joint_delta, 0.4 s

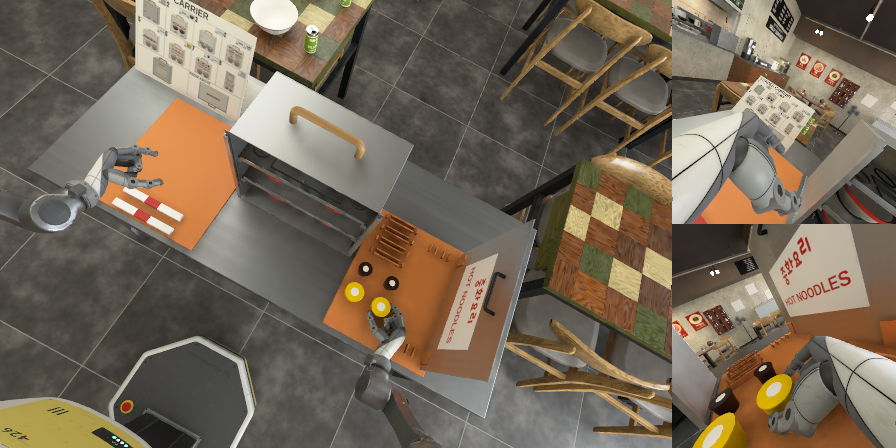R joints 54 70 -122 81 -60 -54 -118, 616 -446 40, 68 57 -46, 67 -74 8, 32, tips 13 16 134, 16 82 135, 7 47 76, -11 43 67. L joints 88 80 -131 130 -27 -60 -153, 605 259 277, 63 -63 -46, -71 -71 0, 40, tips 12 -12 134, 16 -90 136, 7 -47 80, -11 -43 71. Torso joints 809. Base. Camera 382 -204 1077, 37 1 -93, 44 -88 17

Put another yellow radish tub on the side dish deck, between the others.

R514522502529503508485485t501522496i502478496m500500495r500501496 Lt500500500i500500500m500500500r500499500 B500500500
